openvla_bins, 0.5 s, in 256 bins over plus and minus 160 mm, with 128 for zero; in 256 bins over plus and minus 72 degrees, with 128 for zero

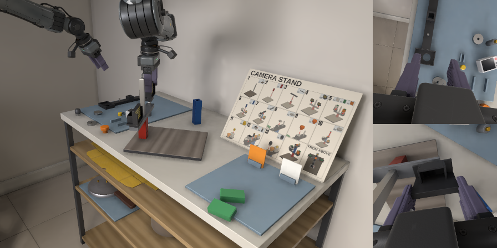R -137 -149 1130, -4 88 47, 15 -46 88, 67. L -386 -265 1330, 35 65 68, 70 30 -65, 44. Base. Camera 511, 4 -92 -39

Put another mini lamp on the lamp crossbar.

129 134 129 129 130 128 156 128 128 128 128 128 128 120 128 128 128
